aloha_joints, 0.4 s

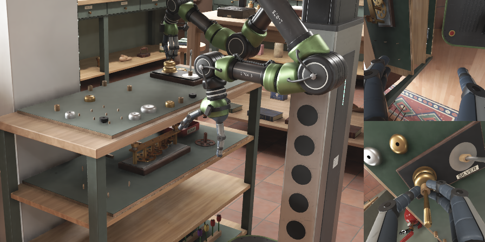R joints 6 27 91 -14 -82 -161, 661 -305 107, -2 1 -100, -88 47 2, 9, tips 0 -14 145, 12 12 146, -12 12 147. L joints -3 -51 143 0 -108 0, 176 216 -8, 39 -2 -92, -92 5 -39, 126, tips 0 75 145, 12 -74 147, -12 -74 147. Torso joints 577. Base. Camera -638 1573 565, 52 -80 -31, -83 -55 3
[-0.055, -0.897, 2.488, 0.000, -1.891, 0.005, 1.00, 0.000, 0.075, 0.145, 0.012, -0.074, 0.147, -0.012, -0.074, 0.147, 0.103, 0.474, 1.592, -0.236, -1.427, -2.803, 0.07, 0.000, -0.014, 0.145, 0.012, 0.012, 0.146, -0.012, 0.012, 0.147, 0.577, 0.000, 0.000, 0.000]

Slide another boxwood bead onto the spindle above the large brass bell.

[-0.055, -0.897, 2.488, 0.000, -1.891, 0.005, 1.00, 0.000, 0.075, 0.145, 0.012, -0.074, 0.147, -0.012, -0.074, 0.147, 0.103, 0.465, 1.585, -0.237, -1.410, -2.798, 0.14, 0.000, -0.019, 0.146, 0.012, 0.017, 0.147, -0.012, 0.016, 0.147, 0.577, 0.000, 0.000, 0.000]
